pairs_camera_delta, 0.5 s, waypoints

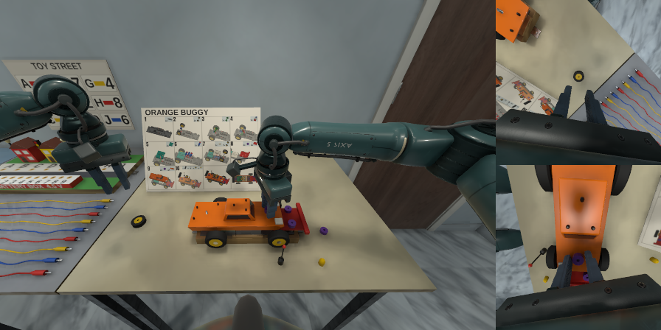R 54 114 435, 1 82 57, -29 -54 79, 25. L -320 51 404, 0 82 57, -90 25 -36, 27. Base. Head 0 35. Camera 433, 0 -82 -57

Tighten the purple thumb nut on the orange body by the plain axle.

R: position x=+0 y=+0 z=-1 rotation rx=-0.8 ry=-56.5 rz=-39.0 | L: position x=+0 y=+0 z=+0 | base forward=+1 left=+0 turn_left=+0.0 | head pan=+0.2 tilt=+0.0
